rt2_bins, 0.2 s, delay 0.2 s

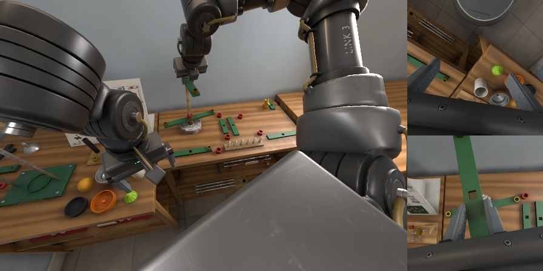R 609 -281 306, 56 -11 -82, -19 -98 0, 29. L 316 -8 252, 0 0 -100, 0 100 0, 110. Camera 115 -42 591, 54 -35 -76, -54 -84 0

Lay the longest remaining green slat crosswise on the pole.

0 128 128 96 128 128 128 213 128 128 128 128 128 128 0
